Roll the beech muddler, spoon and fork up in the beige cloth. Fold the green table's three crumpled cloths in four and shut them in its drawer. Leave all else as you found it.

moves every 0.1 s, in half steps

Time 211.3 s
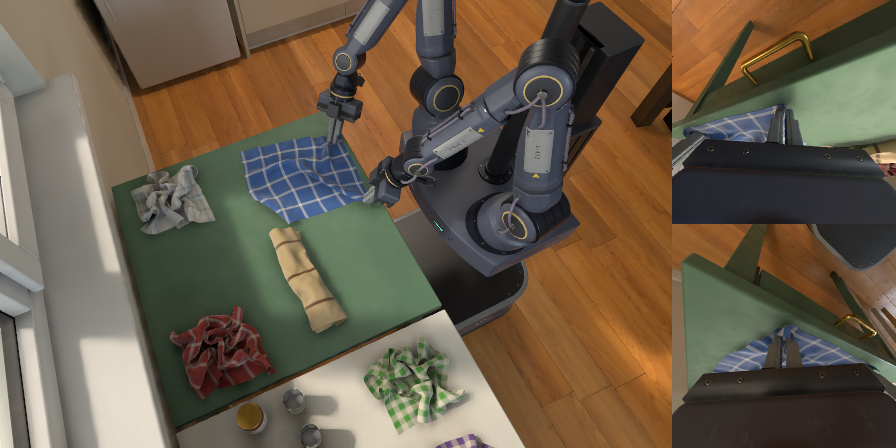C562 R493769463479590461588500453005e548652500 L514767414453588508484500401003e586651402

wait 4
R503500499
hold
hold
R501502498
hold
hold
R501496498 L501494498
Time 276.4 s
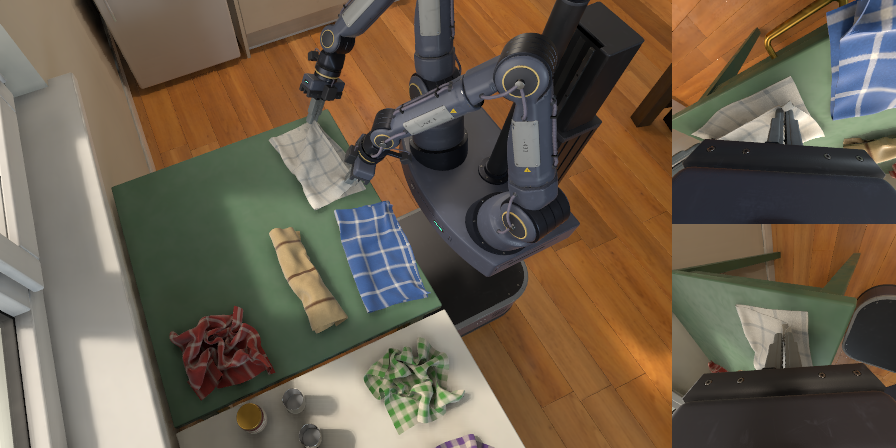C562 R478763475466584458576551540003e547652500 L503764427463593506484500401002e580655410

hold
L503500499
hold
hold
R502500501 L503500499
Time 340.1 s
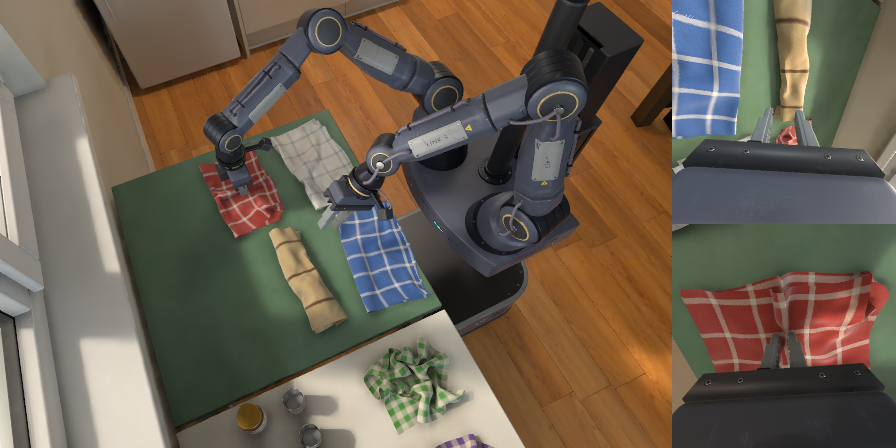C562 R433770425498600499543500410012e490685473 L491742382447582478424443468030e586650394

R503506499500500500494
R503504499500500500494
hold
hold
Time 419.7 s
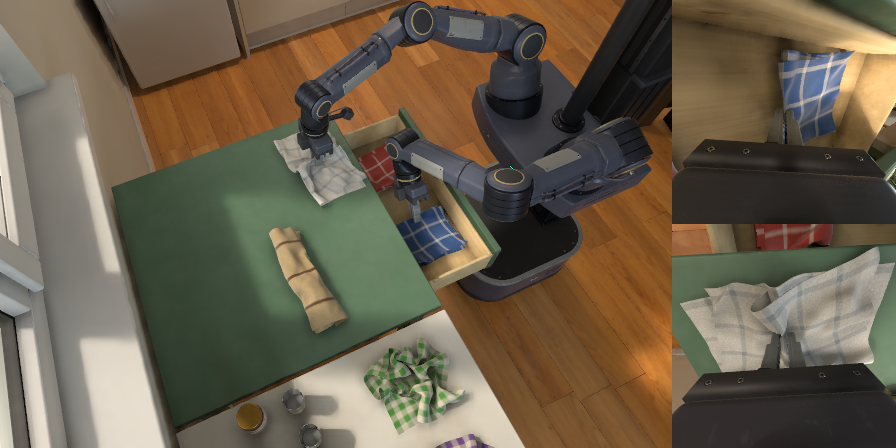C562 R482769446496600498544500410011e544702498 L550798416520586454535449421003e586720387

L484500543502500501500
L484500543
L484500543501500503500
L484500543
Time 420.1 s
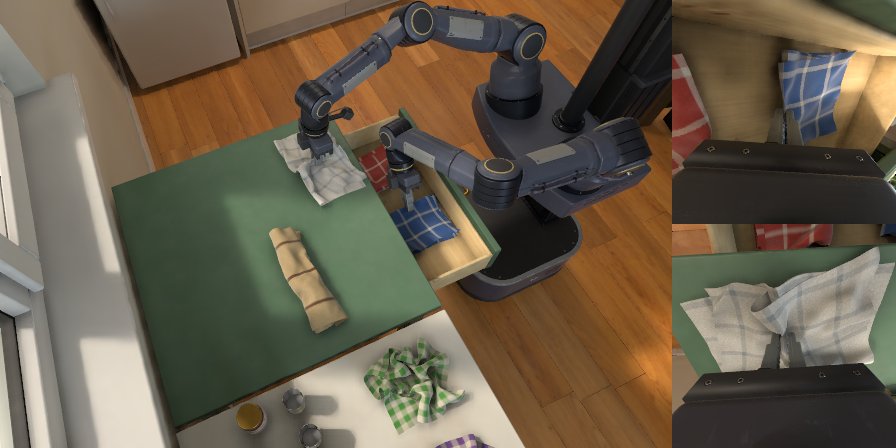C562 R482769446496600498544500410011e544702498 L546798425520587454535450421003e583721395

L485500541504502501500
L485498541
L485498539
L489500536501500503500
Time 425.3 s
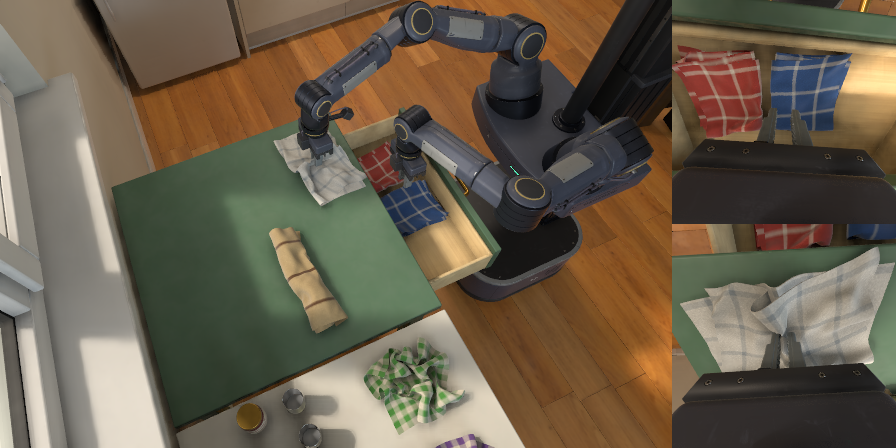C562 R482769446496600498544500410011e544702498 L542781436502600497540496408020e592716379

hold
hold
hold
L504494495
L509486488501502503500
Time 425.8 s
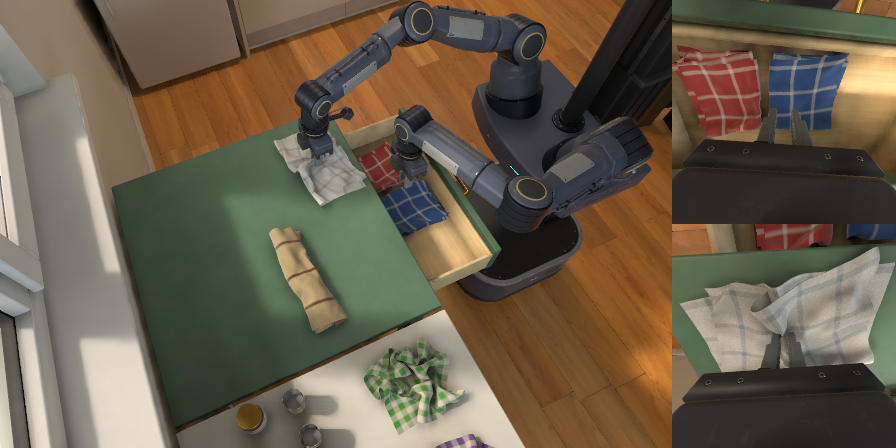C562 R482769446497600498544500410011e544702498 L543780435502600496540496408020e592716378

L515476478
L521466467501502503500
L527456457501504503500
L533446446501506503500
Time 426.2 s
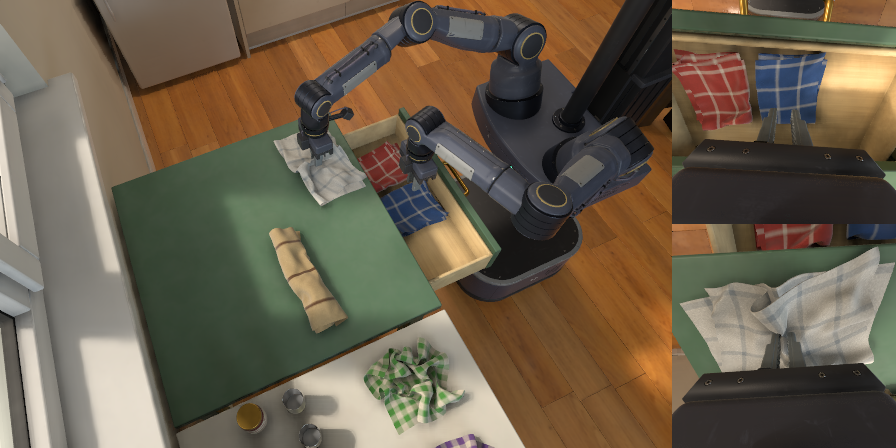C562 R482769446497600498544500410011e544702498 L546774429499600497538498407020e598711372

L537444441501504503500
L538446437501504503500e559476450
L540450438501504503500e561484452
L540454438501504503504
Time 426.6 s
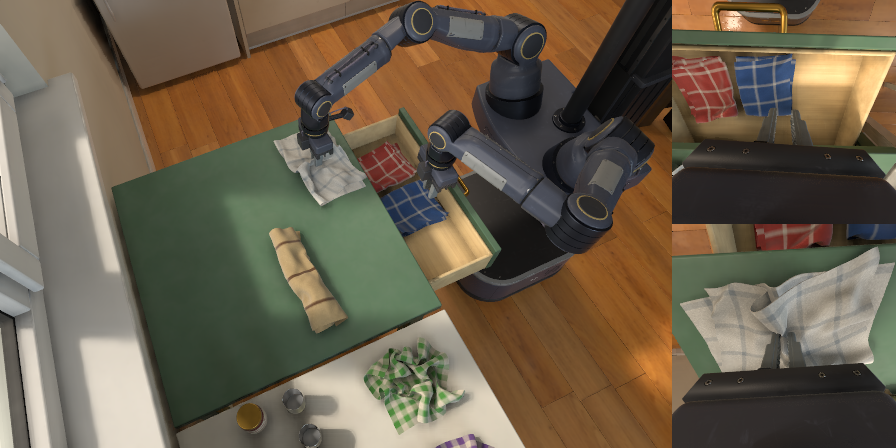C562 R482769446497600498544500410011e544702498 L556761415496600499534500406020e611705361

L543458437501502503500
L543462435499502502500
L545466436499500502500
L545470436499500504500
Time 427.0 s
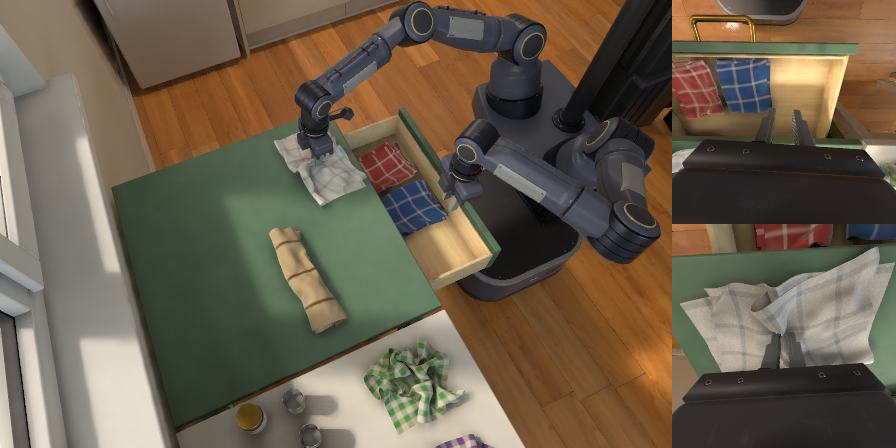C562 R482769446497600498544500410011e544702498 L565754401494600499533501406024e628700354

L548472435e577492471
L549474433497500501506e576496475
L552476430497500501500
L553478432499500502500
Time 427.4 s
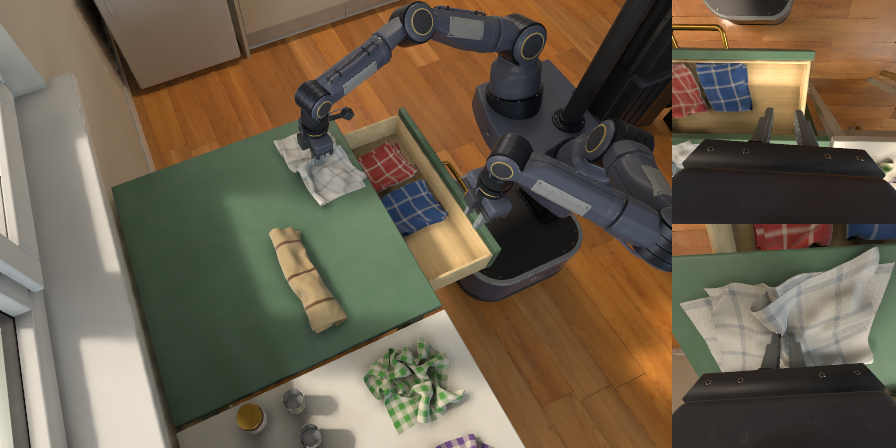C562 R482769446497600498544500410011e544702498 L576748386492600498533500406030e645698349

L551478432499500502500
L551480432499500502500
L553484432499500502500e577510493
L554484430497498501500e574514496
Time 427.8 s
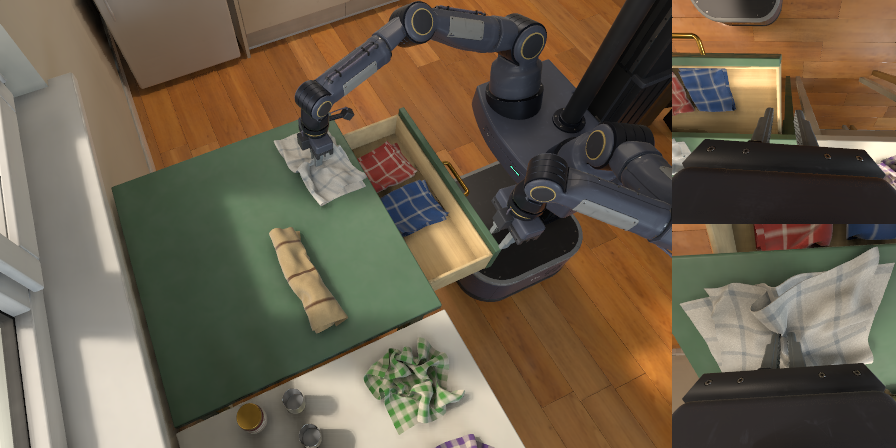C562 R482769446496600498544500410011e544702497 L587744371490599498533501406030e664699347

L552486430497498501500
L552488430
L552490430
L552490430
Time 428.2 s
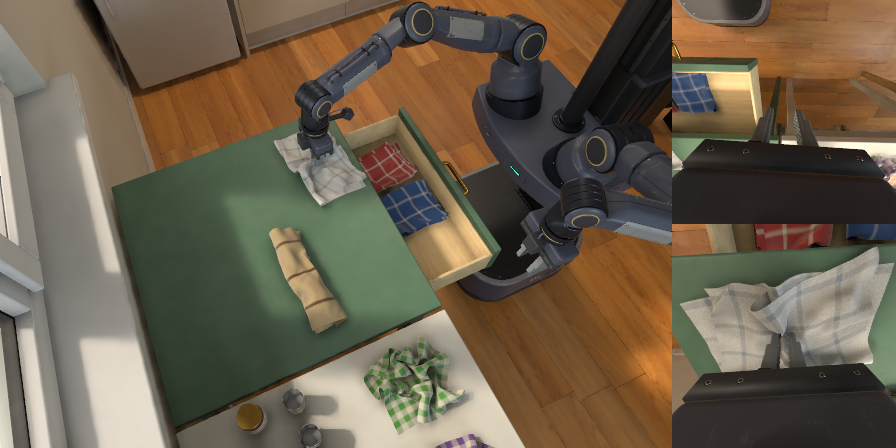C562 R482769446496600498544500410011e544702497 L597742358490599497534501406030e679702348

L551490432500496500500
L552492430
L549492431498494499500
L547494432498494499500
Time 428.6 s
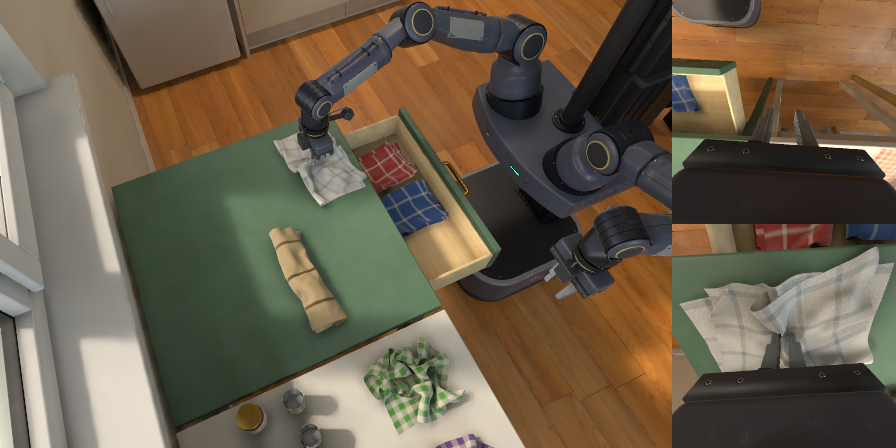C562 R482769446496600498544500410011e544702497 L610741341490599497537501407030e690704350

L540496444498494499500
L534496455
L524496470500496500500
L513498483
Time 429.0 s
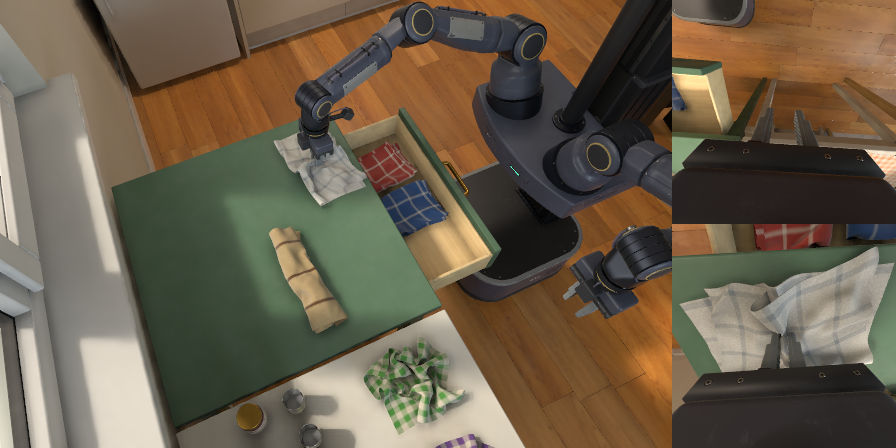C562 R482769446496600499544500410011e544702497 L616740332490599496539501408030e694706352

L507498494
L503498499
L501498503
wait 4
L500498504
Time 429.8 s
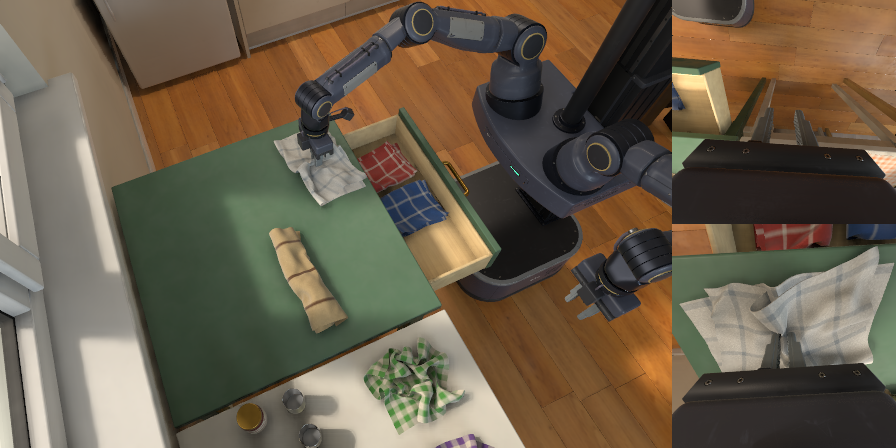C562 R482769446496600499544500410011e544702497 L616740331490599496540501408030e695706352

hold
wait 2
R501500503
R501502503
hold
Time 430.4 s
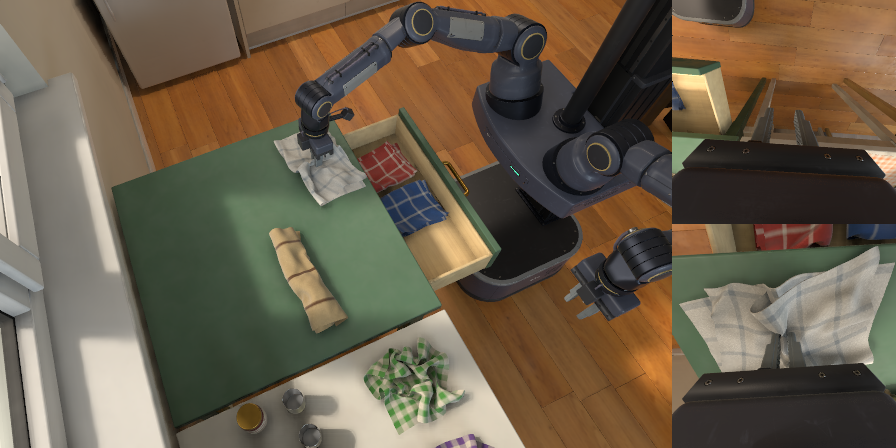C562 R482769446496600498544500410011e544702497 L616740331490599496540501408030e695706352

R501504503
R501502503500500500515
R501502503500500500504
hold
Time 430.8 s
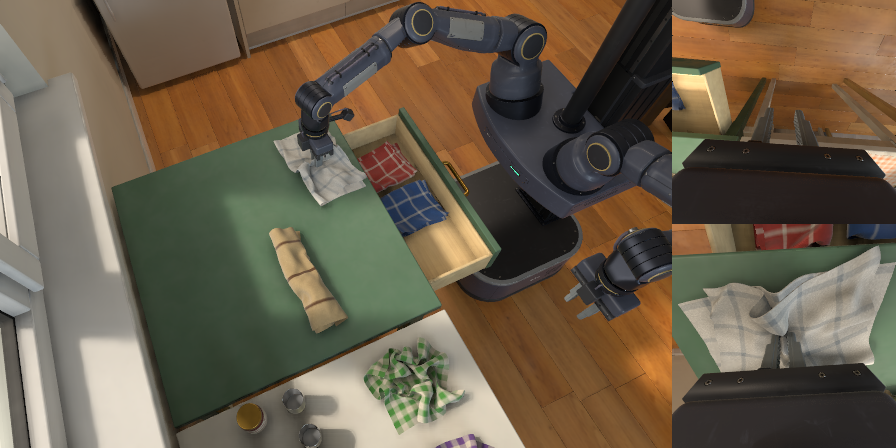C562 R482770446496600499544500410011e544702497 L616740331490599496540501408030e695706352

hold
hold
R501498503
hold
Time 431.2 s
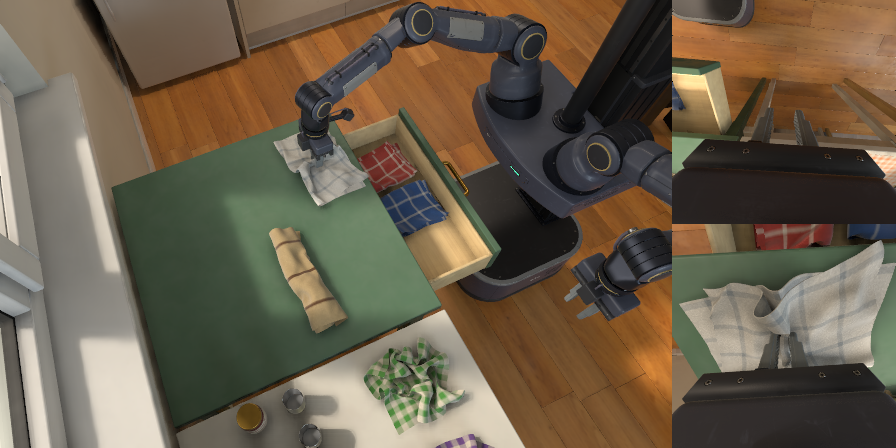C562 R482770446496600499544500410015e544702497 L616740331490599496540501408030e695706352

R501496503
R502498501500500500505
R502500501
R501502503
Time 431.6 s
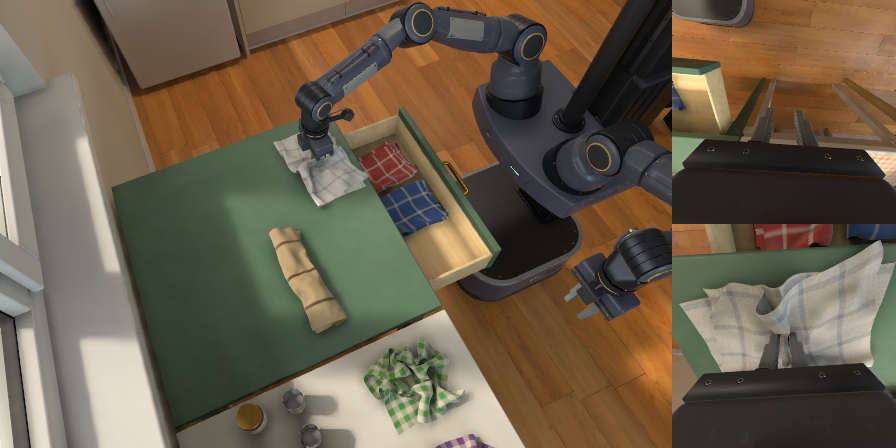C562 R482770446496600499544500410015e544702497 L616740331490599496540501408030e695706352

R501502503
R501504503
hold
hold
R501504503
hold
hold
hold
hold
hold
hold
hold
hold
hold
hold
hold
hold
hold
hold
R501506503
R501504503
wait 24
R501506503
hold
R501504503500500500504
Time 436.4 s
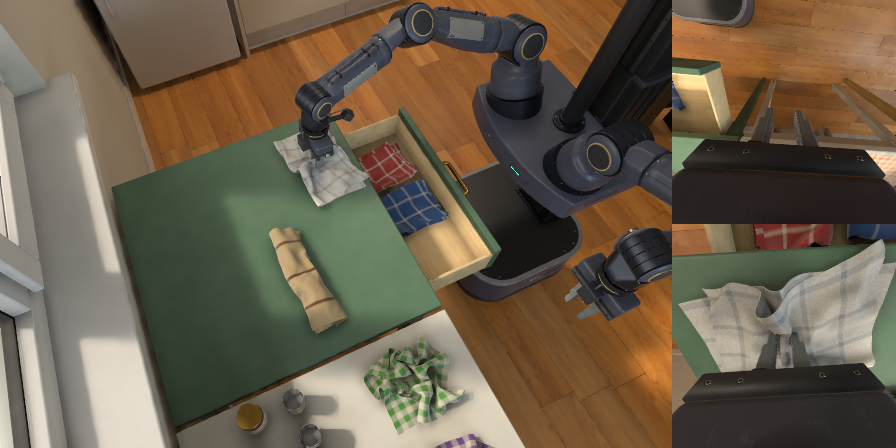C562 R482770446496600499544500410019e544702497 L616740331490599496540501408030e695706352

hold
hold
R501502503
R501500503500500500505
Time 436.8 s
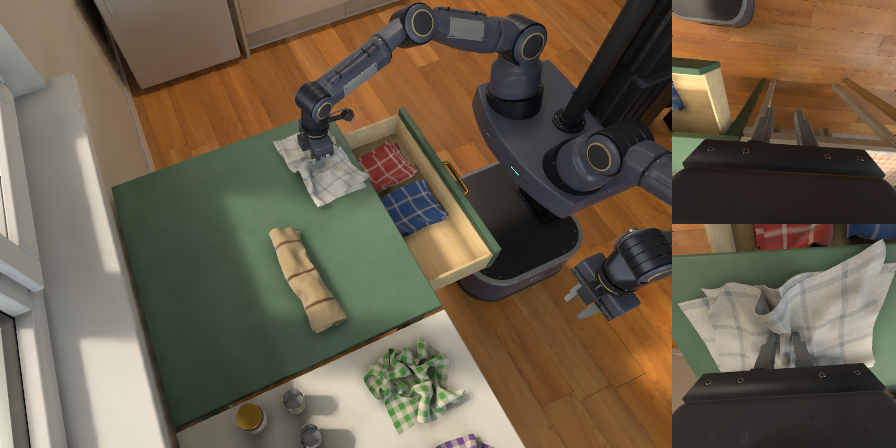C562 R482770446496600499544500410028e544702497 L616740331490599496540501408030e695706352

hold
R501502503
R501504503
R501504503500500500505
hold
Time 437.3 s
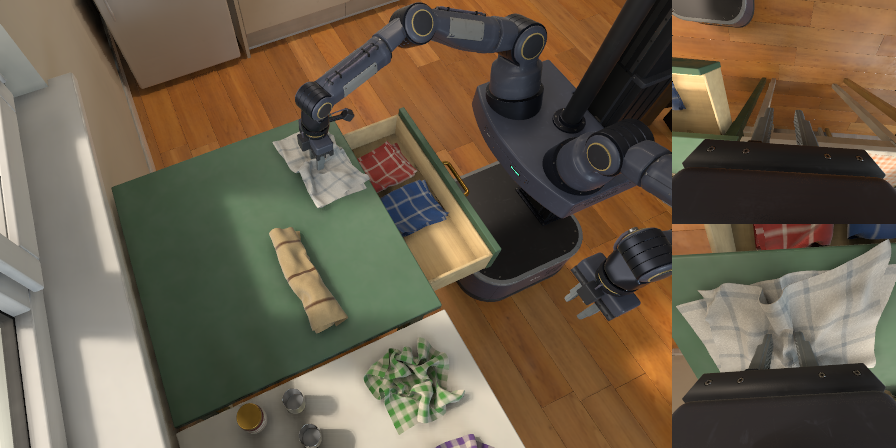C562 R482770446496600499544500410032e544702497 L616740331490599496540501408030e695706352

R501504503500500500504 L499498502
hold
R501504503500500500505
hold
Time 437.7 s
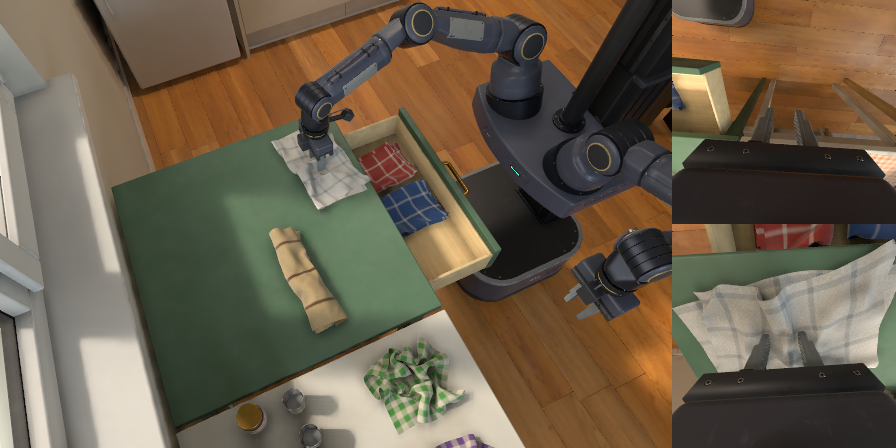C562 R482770446496600499544500410041e544702497 L616740331490599496540501408030e695706352

hold
hold
R502504501500500500504
hold
R502504501500500500505
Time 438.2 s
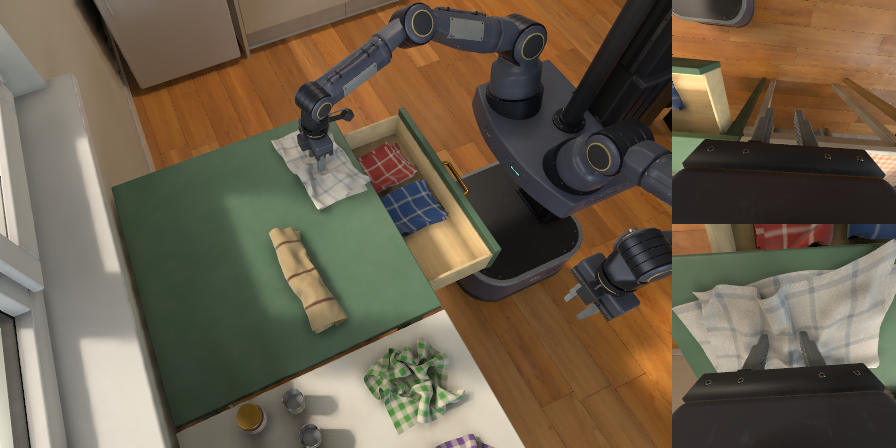C562 R482770446496600499544500410044e544703497 L616740331490599496540501408030e695706352

hold
hold
hold
R501504503500500500505
hold
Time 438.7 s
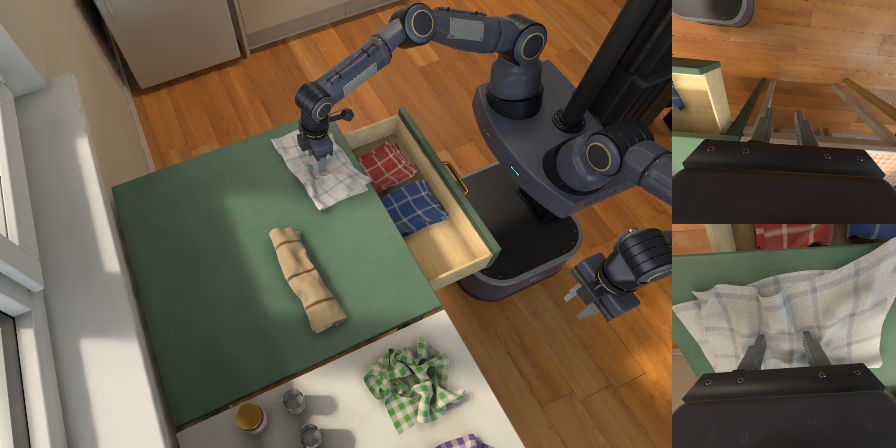C562 R482770446497600499544500410053e544703497 L616740331490599496540501408030e695706352

hold
hold
R502504501500500500505
hold
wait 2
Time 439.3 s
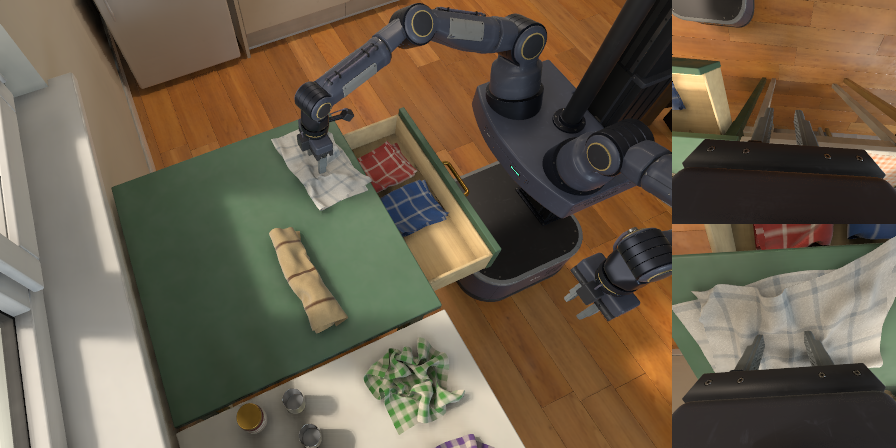C562 R482770446497600499544500410057e544703497 L616740331490599496540501408030e695706352

R501504503500500500505
hold
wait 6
R504502501
R504498501499498502500
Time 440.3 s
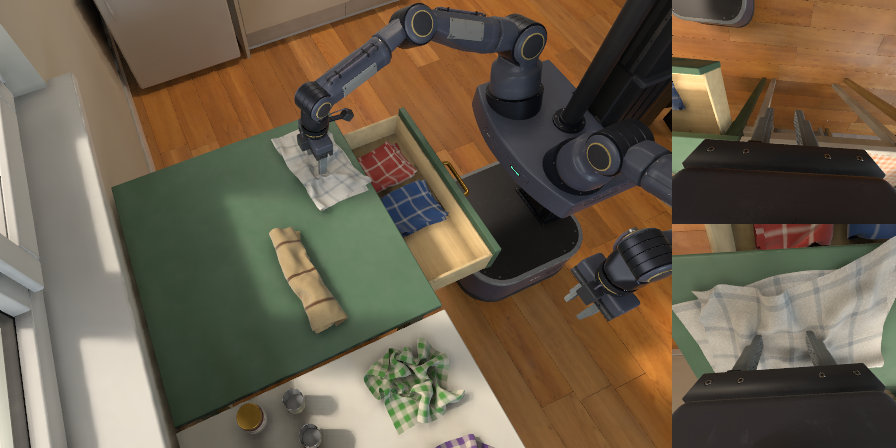C562 R482770446497600499544500410062e544703497 L616740331490599496540501408030e695706352

R501494503499496502500
R501488503497496503500
R501484503497496503500
R499482502499496502500
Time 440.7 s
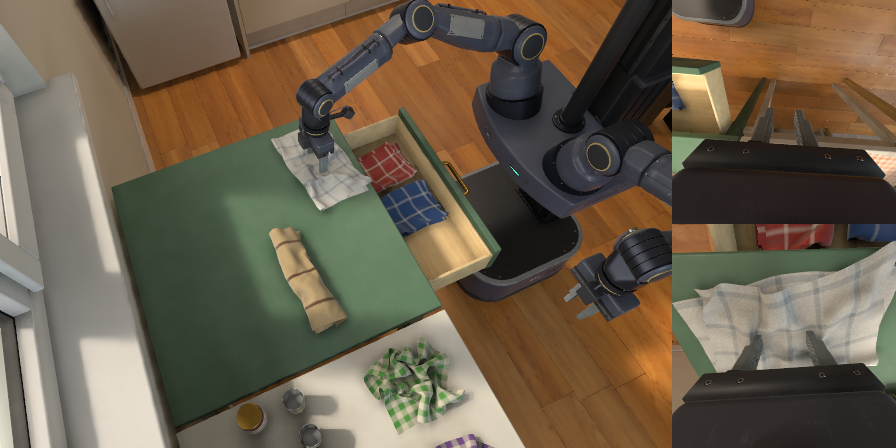C562 R482769446495600497546500411062e544700499 L616740331490599496540501408030e695706352

R498488495
R495494492500498500494
R495498492 L501498503
R496502494
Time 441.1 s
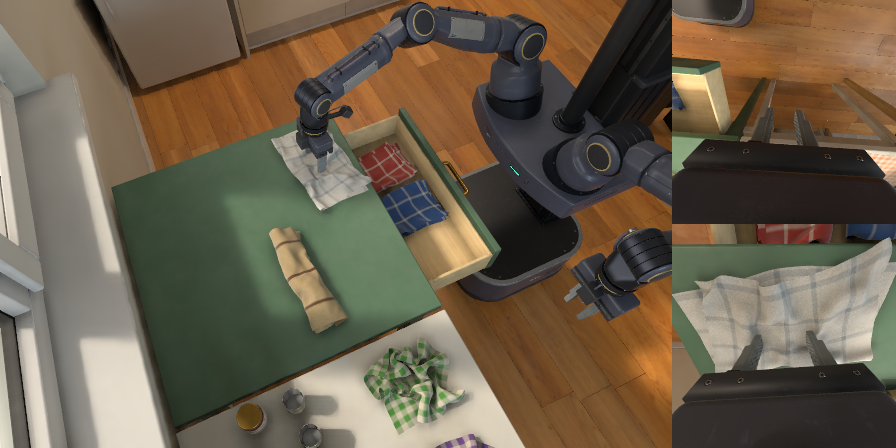C562 R481767444495600497548500412062e544702496 L616740331490599496540501408030e695706352

R499508497499500502504
R500510500
R499508502
hold
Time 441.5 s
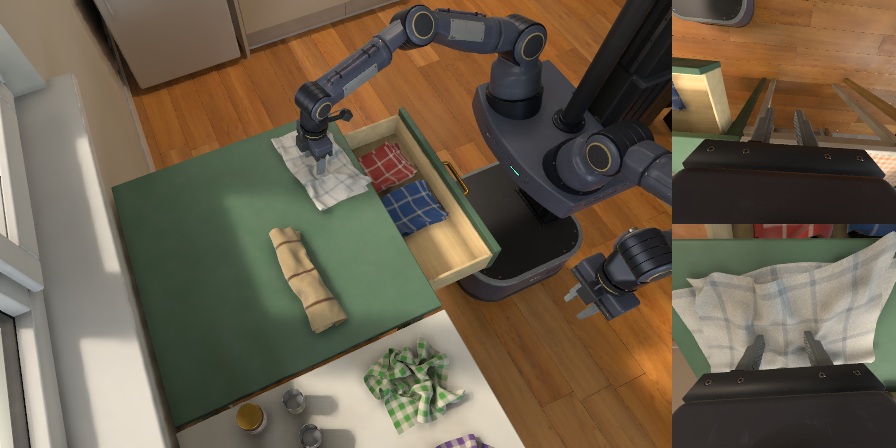C562 R481769443494600497548500412056e544703496 L616740331490599496540501408030e695706352

R501502503
hold
hold
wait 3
R499498502
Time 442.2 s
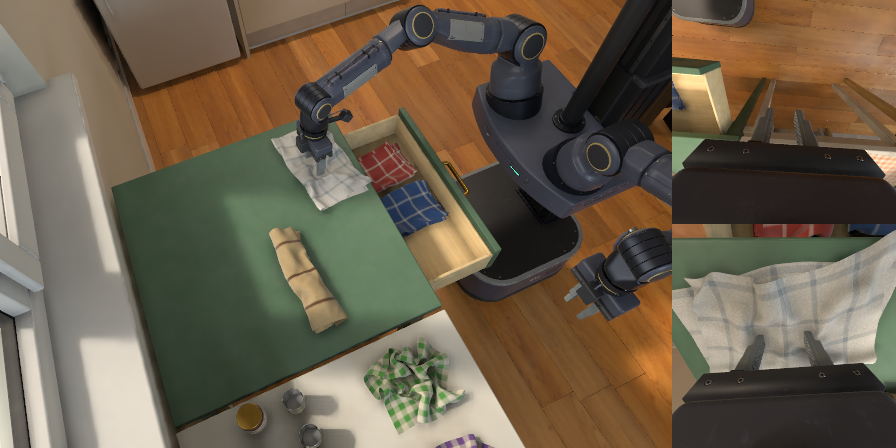C562 R481769443494600497548500412056e544703496 L616740331490599496540501408030e695706352

R499498504
hold
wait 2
R502500501
R502504501
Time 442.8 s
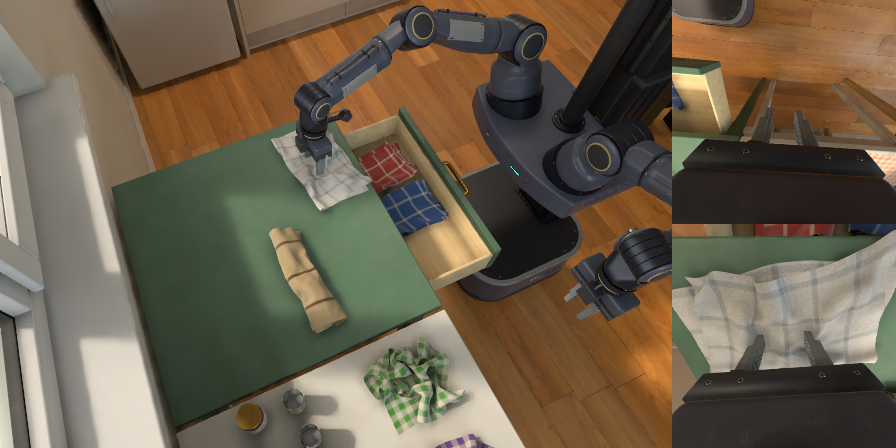C562 R480769444494600497548500412056e544703496 L616740331490599496540501408030e695706352

R501506503
R501508503
R501508503500500500494
R501510503
